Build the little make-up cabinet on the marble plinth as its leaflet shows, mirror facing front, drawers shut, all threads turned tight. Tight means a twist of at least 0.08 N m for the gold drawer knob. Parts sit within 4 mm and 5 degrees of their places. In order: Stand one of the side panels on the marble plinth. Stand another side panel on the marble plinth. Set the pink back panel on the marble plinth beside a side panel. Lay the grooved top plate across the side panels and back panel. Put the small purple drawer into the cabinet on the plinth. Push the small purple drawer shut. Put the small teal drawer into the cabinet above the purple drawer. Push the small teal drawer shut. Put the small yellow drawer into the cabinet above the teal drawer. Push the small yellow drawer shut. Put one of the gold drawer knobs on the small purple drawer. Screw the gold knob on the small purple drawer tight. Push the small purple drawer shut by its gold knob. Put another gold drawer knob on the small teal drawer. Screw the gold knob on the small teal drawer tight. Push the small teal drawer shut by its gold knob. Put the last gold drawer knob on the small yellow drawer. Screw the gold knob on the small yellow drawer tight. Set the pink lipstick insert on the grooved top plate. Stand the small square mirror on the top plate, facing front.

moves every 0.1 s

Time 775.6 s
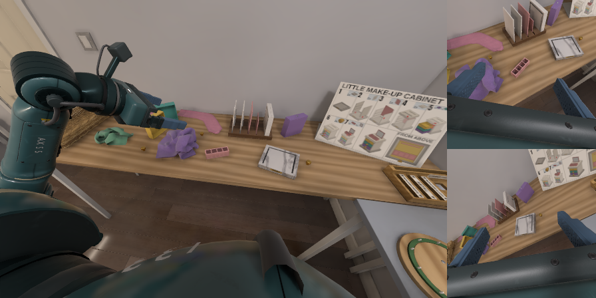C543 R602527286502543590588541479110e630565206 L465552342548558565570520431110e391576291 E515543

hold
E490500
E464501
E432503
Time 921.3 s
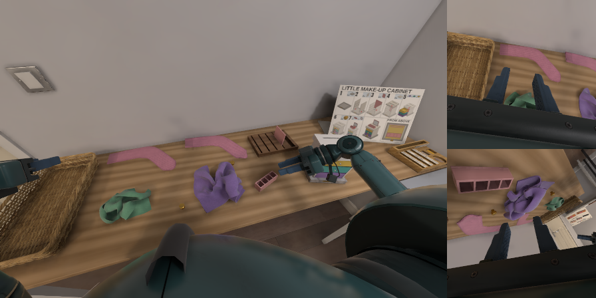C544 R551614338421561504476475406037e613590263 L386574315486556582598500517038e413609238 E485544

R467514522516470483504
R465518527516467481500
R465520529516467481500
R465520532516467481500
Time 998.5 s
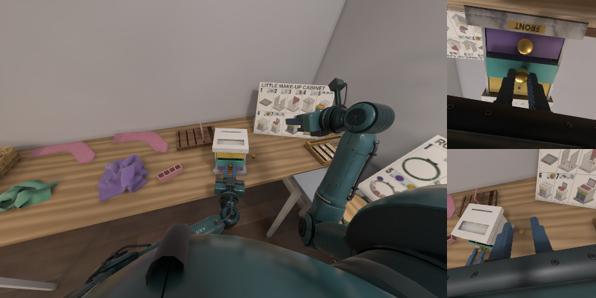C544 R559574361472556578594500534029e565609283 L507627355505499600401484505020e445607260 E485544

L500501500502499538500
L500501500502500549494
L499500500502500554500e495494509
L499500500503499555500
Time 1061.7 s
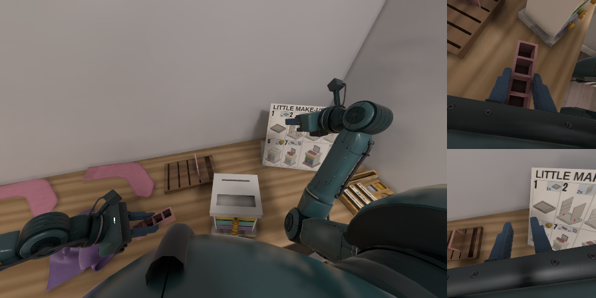C544 R559574361472556578594500534029e556609286 L450616294558573536552501414034e368553224 E485544

L531448504500509499500
L532449504500509499500
L533451505500510499500
L536456505500511499500
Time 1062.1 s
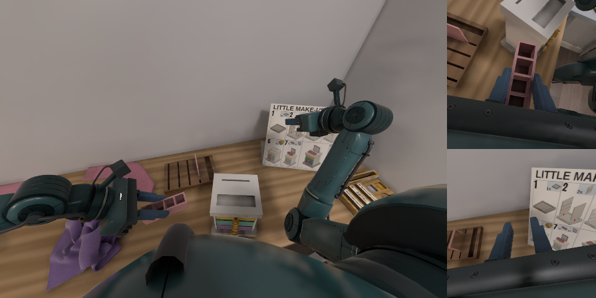C544 R559574361472556578594500534029e556609286 L464595296563573527539501408034e369550235 E485544

L537464505500510500500
L536478505501510500500e514495544
L534491505501510499500e516497540
L538498505500511498500e520503541
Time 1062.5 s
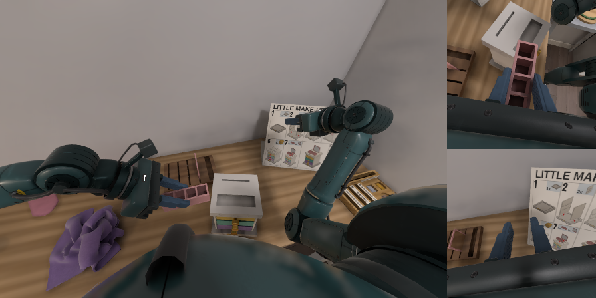C544 R559574361472556578594500534029e556609286 L480587298567572518525501403034e375548253 E485544

L543499506500512499500
L541499506500511499500
L535500505501510499500
L535501504501510499500
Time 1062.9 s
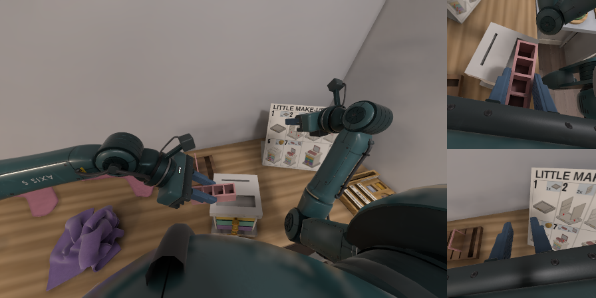C544 R559574361472556578594500534029e556609286 L497587301570571506508501400034e386550271 E485544

L538504505500511499500
L534509505500509499500
L526515504500507499500
L513518502501504500500
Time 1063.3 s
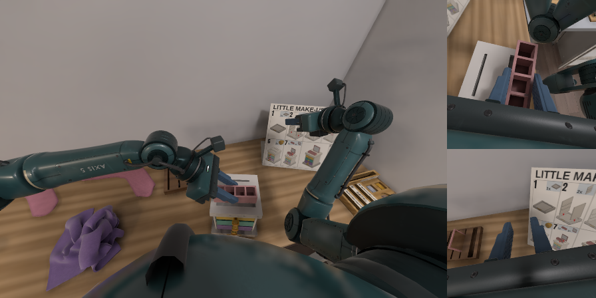C544 R559575361472556578594500534029e556609286 L510592302571571497496500400034e398554281 E485544

L505517501
L501511500500500500500
hold
hold
hold
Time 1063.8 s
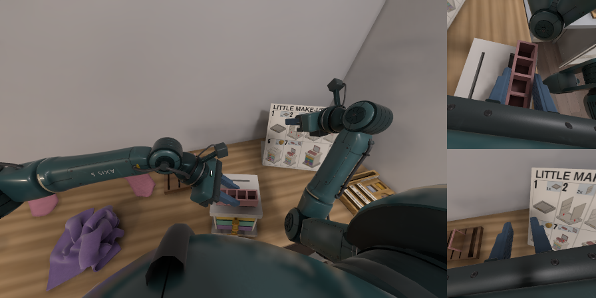C544 R559574361472556578594500534029e556609286 L510596302570571497495501400034e400557282 E485544

L500501501502500500500
L500502502504500501500
L499503502505500502500e501494502
L499503503506499503500
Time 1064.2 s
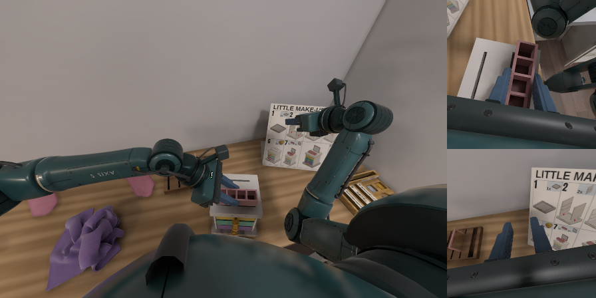C544 R559574361472556578594500534029e556609286 L510597303569572501495507400034e400556282 E485544

L500504503506499503500
L500504502506500503500
L500504501504500502500
L499504501
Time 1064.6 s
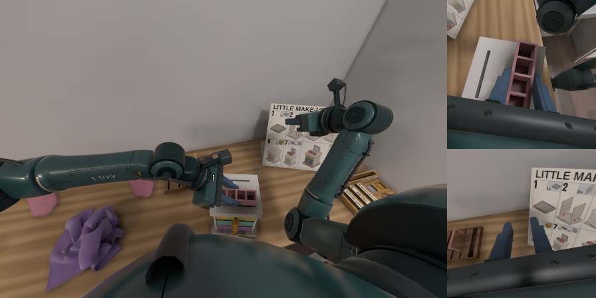C544 R559574361472556578594500534029e556609286 L510598304566574507495513401034e401554283 E485544

L500505500
L501504499
L503502497
L503501497499500500500
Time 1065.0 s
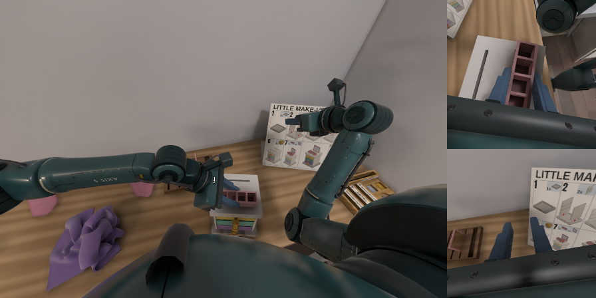C544 R559574361472556578594500534029e556609286 L511600303566574507496513401034e401555283 E485544

L501501499496500499500
L500502500494500498500
L499502501494500498500
L500502501494500499500
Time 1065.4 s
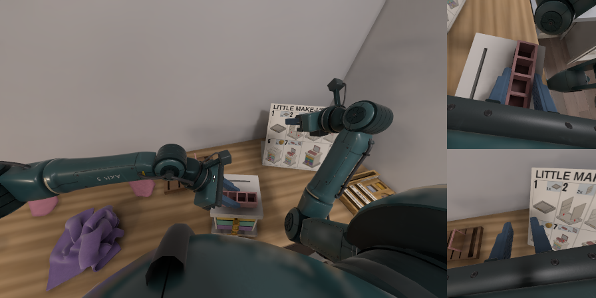C544 R559574361472556578594500534029e556609286 L511601304568573501496505400034e401557283 E485544

L500502502495500499500
L500503501496500499500
L499504501
L499505500
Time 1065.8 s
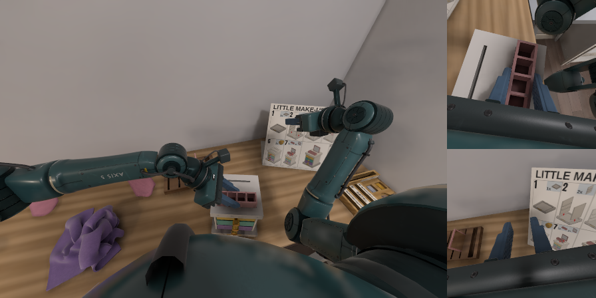C544 R559574361472556578594500534029e556609286 L511602304569573497496501400034e402559283 E485544

L499504500
L500502500
hold
hold
L500500500
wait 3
L500500500500500500514
